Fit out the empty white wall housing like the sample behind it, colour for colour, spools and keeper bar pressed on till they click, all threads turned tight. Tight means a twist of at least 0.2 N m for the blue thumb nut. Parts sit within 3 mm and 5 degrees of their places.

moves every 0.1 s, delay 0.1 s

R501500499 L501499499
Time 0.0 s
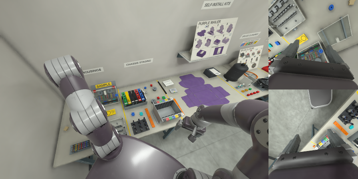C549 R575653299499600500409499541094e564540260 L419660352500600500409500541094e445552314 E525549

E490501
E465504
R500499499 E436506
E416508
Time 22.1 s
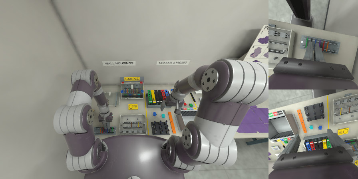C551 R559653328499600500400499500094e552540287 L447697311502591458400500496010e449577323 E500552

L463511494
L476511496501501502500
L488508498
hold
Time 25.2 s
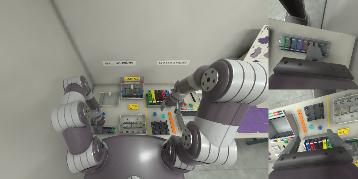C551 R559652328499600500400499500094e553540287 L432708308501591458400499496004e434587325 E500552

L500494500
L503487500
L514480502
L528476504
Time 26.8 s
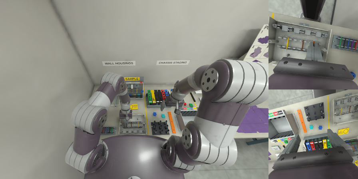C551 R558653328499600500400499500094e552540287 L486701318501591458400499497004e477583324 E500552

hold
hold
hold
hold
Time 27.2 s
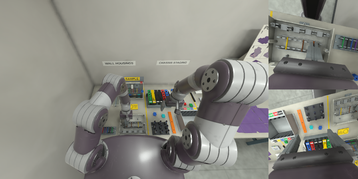C551 R558653328499600500400499500094e552540287 L486703319501591458400500497004e477585325 E500552

hold
hold
L499500499
hold
L499499499
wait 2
L499506500
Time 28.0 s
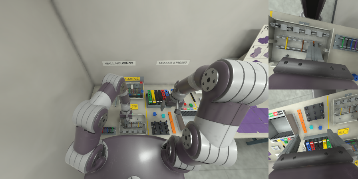C551 R558653328499600500400499500094e552540287 L486703319501591458400500497004e477585325 E500552

L499512500500500500510
L499508500500500500506
L499502500
hold
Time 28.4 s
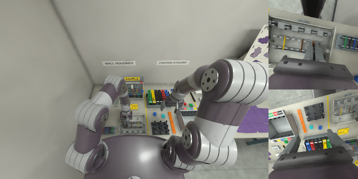C551 R558653328499600500400499500094e552540287 L486706319501591458400500497009e478588326 E500552

hold
hold
hold
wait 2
L500492499
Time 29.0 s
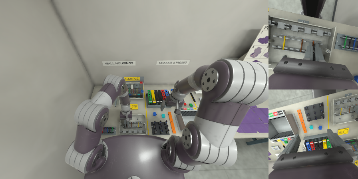C551 R558653328499600500400499500094e552540287 L486706319501591458400500497009e477588326 E500552

L499483499
L493474498
L484469496
L470477493
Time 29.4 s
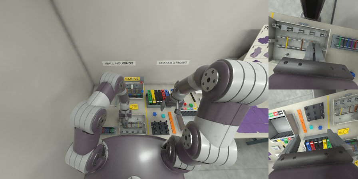C551 R558653328499600500400499500094e552540287 L484698318501591458400500497009e476582324 E500552

L457489490
L452498489
L451504489
L451508488
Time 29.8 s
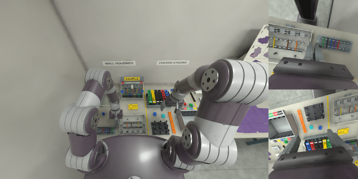C551 R559653328499600500400499500094e552540287 L466694315502591458400501497009e464575323 E500552

L452510488
L453510488
L455510488
L465511491500500502500
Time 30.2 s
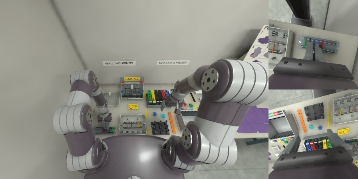C551 R559652328499600500400499500094e552540287 L445698310502591458400501497009e447578324 E500552

L478511494
L490508497
L497503499
hold
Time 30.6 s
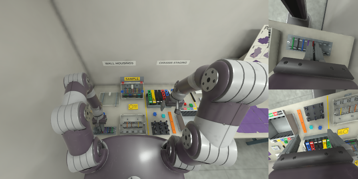C551 R559652328499600500400499500094e553540287 L437702309501591458400500496009e438582324 E500552

hold
hold
L500506499
L500512499
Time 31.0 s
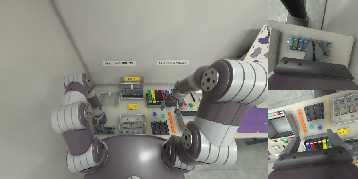C551 R559652328499600500400499500094e552540287 L437702309501591458400499497009e438582324 E500552

L500513498
L500510498
L500505499
hold
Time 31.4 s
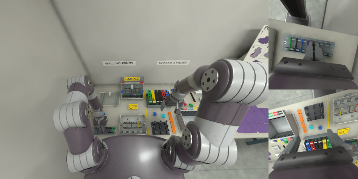C551 R559652328499600500400499500094e553540287 L437708308501591458400499497009e438587326 E500552

hold
L500500500500501500491
hold
hold
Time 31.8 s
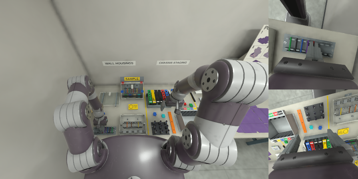C551 R559653328499600500400499500094e552540287 L437708309500591458400499497004e438588326 E500552

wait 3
L500494499
L502487500
L512479501
L524474503
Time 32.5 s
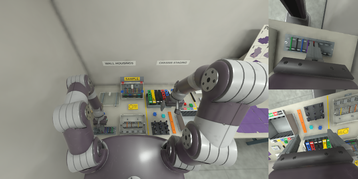C551 R559653328499600500400499500094e553540287 L437705309500591458400499497004e438585325 E500552

L537478505
L547485507
L551488508500499499500
L551489507
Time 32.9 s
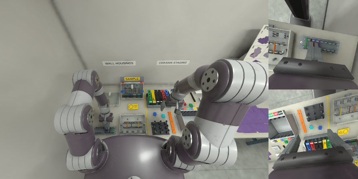C551 R559652328500600500400500500094e552540287 L452696312499591458400498498004e452577324 E500552

L550492507
L551496508
L552501508
L551504508
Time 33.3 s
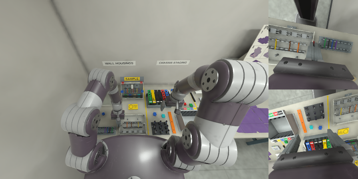C551 R559652328500600500400500500094e552540287 L474693315499591458400498497004e469575322 E500552

L550508507500499498500
L547512507
L532517505
L516520501
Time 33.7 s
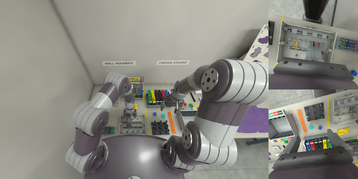C551 R558653328499600500400499500094e552540287 L496697319500591458400499497004e483581321 E500552

L505514500
L500505500
L499501499
hold
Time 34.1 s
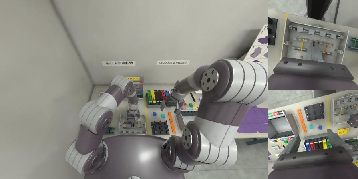C551 R558653328499600500400499500094e552540287 L500702320501591458400500497004e486586322 E500552

hold
hold
L499503498
L499506497
L500508497
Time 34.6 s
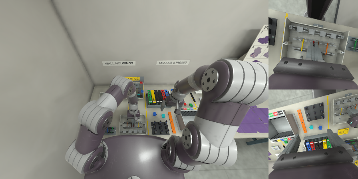C551 R558653328499600500400499500094e552540287 L500703319501591458400500497004e486587322 E500552

L500508499500500500510
L500505499500500500506
L499501499
hold
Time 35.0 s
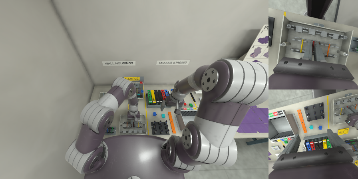C551 R558653328499600500400499500094e552540287 L500706319501591458400499497010e487590323 E500552

hold
hold
hold
L499493499
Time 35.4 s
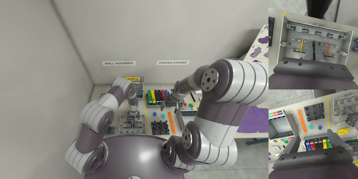C551 R558653328499600500400499500094e552540287 L500706319501591458400500497009e487590323 E500552

L497484499
L487475497
L474471495
L460477492
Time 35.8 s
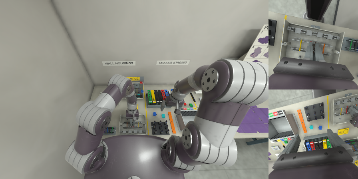C551 R558653328499600500400499500094e552540287 L496698318501591458400500497009e485584322 E500552

L449486490
L445494489
L445499490
L445504489
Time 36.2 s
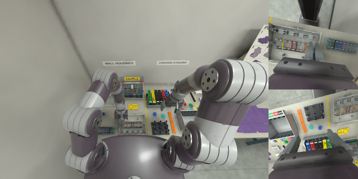C551 R559653328499600500400499500094e552540287 L475693315502591458400501496009e471575321 E500552

L445508488
L446511489500501502500
L449514490
L460515492
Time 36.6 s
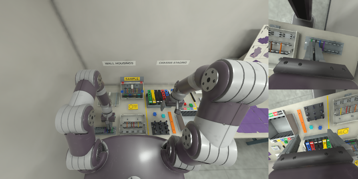C551 R559653328499600500400499500094e552540287 L451697310502591458400500497009e453577324 E500552

L473513494
L486508496
L496503498
L500501499
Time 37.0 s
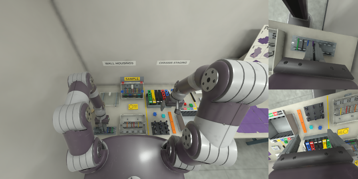C551 R559652328499600500400499500094e553540287 L442702309501591458400499497009e442582324 E500552

hold
hold
L500506499
L500512499
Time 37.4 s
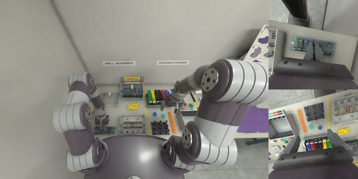C551 R559653328499600500400499500094e552540287 L441703309500591458400499497009e442582325 E500552

L500513499
L500510499
L500505499
hold
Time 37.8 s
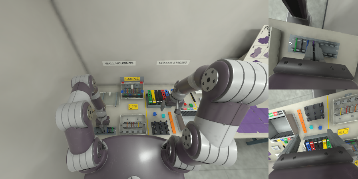C551 R559653328499600500400499500094e552540287 L441708309500591458400499497009e442587327 E500552

L500500499500500500491
hold
hold
hold
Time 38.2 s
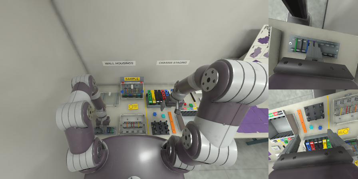C551 R558653328499600500400499500094e552540287 L441708309500591458400499497003e442588327 E500552

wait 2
L500495499
L502488499
L511479501
L523473503
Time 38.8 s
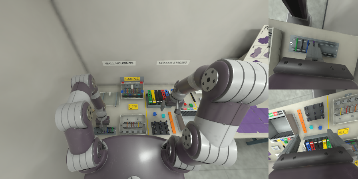C551 R559653328499600500400499500094e553540287 L442706308500591458400499497003e443585326 E500552

L536477505
L546484506
L549487507
L549488507
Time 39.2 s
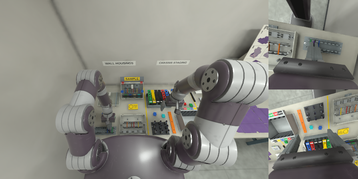C551 R559652328500600500400500500094e552540287 L456696311499591458400498498003e456577324 E500552

L550493507
L550498506
L550502507
L551504507
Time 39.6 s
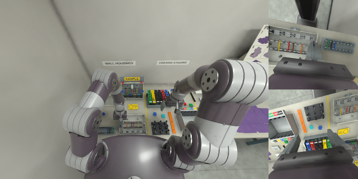C551 R558652328500600500400500500094e552540287 L478693314499591458400498498003e472575321 E500552

L551504507
L550504507
L549507506500499498500
L546510506
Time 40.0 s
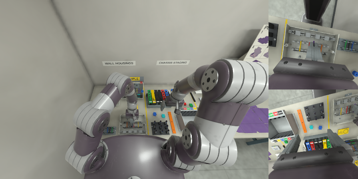C551 R558653328499600500400499500094e552540287 L500695317499591458400498497003e486580319 E500552

L531515504
L515518502
L505513500
L501505499
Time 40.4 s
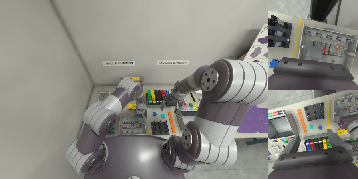C551 R558653328499600500400499500094e552540287 L514701319501590457400499497003e494588319 E500552

hold
L499500499
hold
hold
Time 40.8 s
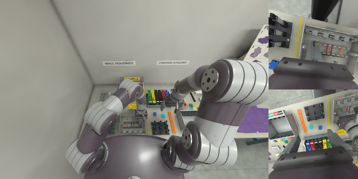C551 R558653328499600500400499500094e552540287 L514703319501591458400500497003e495589320 E500552

hold
L499506499501500500500
L499511499501500500510
L499508499500500500507
hold
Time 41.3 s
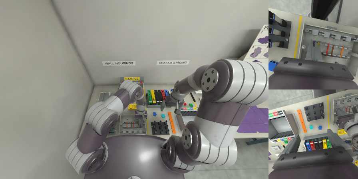C551 R558653328499600500400499500094e552540287 L514705319501591458400500497012e495592320 E500552

hold
hold
hold
hold
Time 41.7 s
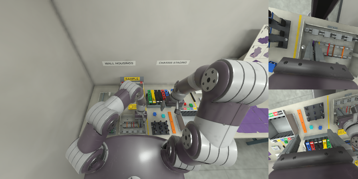C551 R558653328499600500400499500094e552540287 L514706319501591458400499497010e495592320 E500552

L499492499
L498483499
L492472498
L482466497
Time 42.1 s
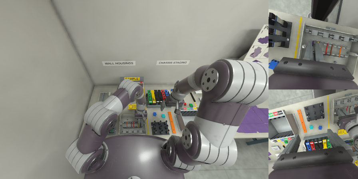C551 R558653328499600500400499500094e552540287 L514701319501591458400500497010e494589319 E500552

L466475494
L452490491
L445498490
L443499491
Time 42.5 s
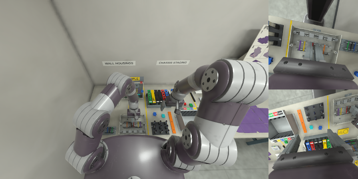C551 R558653328499600500400499500094e552540287 L498693317502591458400500496010e485578319 E500552

L444499490
L444501490
L445505490
L445509490500501502500
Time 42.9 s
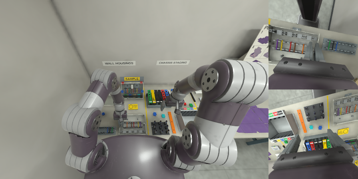C551 R558653328499600500400499500094e552540287 L473694313502591458400500496010e470575321 E500552

L446512490
L449514490
L460515492
L473514494
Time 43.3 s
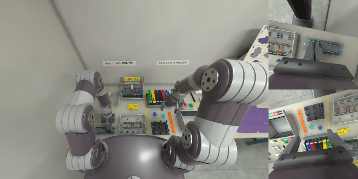C551 R559653328499600500400499500094e552540287 L451699309501591458400500496010e452578324 E500552

L487509497
L496504499
hold
hold
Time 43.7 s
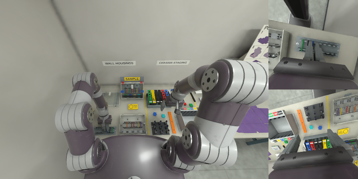C551 R559652328499600500400499500094e552540287 L446703309500591458400499497010e446582325 E500552

hold
L500506499
L500511499
L500512500
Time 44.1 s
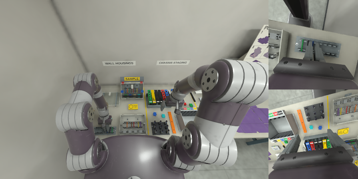C551 R559652328499600500400499500094e552540287 L446705309500591458400498497010e447583326 E500552

L500510499
L500505499
L500501499
hold
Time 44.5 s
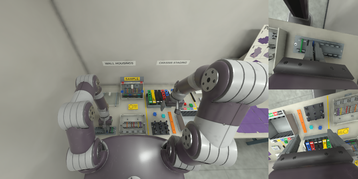C551 R559653328499600500400499500094e552540287 L446708309500591458400498497010e446587327 E500552

L500500499501500500490
hold
hold
hold
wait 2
